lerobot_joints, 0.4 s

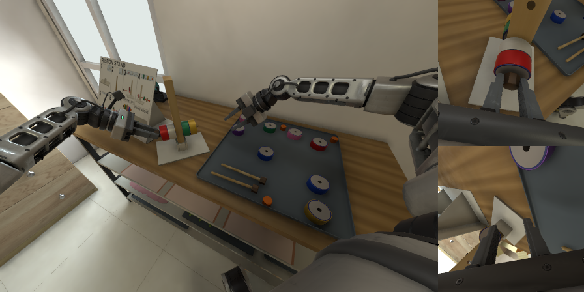R joints 98 65 -108 91 -56 42 61, 544 -265 102, 42 57 -70, -63 -37 -68, 38. L joints 75 16 -68 43 -60 74 -76, 597 17 97, -4 -81 -58, -100 4 1, 22. Torso joints 335. Base. Head -23 42. Camera 117 -33 415, 69 -29 -67, -39 -92 0
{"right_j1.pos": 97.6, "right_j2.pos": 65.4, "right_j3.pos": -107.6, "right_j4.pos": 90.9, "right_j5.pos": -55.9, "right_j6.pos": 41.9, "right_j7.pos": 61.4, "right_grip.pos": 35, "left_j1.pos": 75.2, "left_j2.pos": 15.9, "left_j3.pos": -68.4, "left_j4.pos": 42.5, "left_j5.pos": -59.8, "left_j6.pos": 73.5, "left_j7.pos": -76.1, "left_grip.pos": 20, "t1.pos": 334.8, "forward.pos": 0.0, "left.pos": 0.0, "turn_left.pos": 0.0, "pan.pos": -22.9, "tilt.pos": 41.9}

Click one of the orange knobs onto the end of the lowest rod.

{"right_j1.pos": 101.6, "right_j2.pos": 68.1, "right_j3.pos": -110.5, "right_j4.pos": 87.3, "right_j5.pos": -66.0, "right_j6.pos": 50.5, "right_j7.pos": 52.3, "right_grip.pos": 34, "left_j1.pos": 75.2, "left_j2.pos": 15.9, "left_j3.pos": -68.4, "left_j4.pos": 42.6, "left_j5.pos": -59.8, "left_j6.pos": 73.5, "left_j7.pos": -76.1, "left_grip.pos": 0, "t1.pos": 334.5, "forward.pos": -0.1, "left.pos": 0.0, "turn_left.pos": 0.0, "pan.pos": -22.9, "tilt.pos": 41.9}
